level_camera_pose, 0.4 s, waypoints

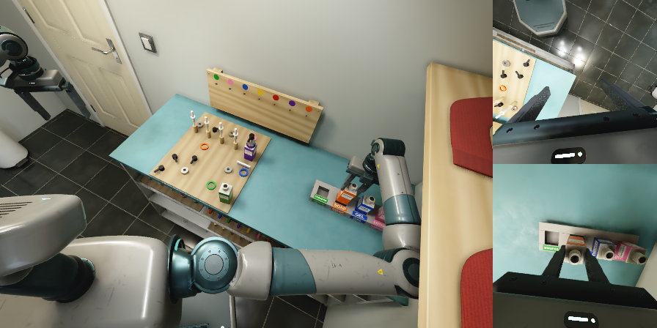R 447 765 410, -1 100 0, 89 1 -45, 45. L -635 587 602, 0 100 0, -99 0 -11, 128. Base. Camera 894, 3 82 57, 100 -4 0
R612691353499600500589501455045 L341647400500600500401500489128 B500500500

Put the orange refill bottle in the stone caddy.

R612693352500600500589500455039
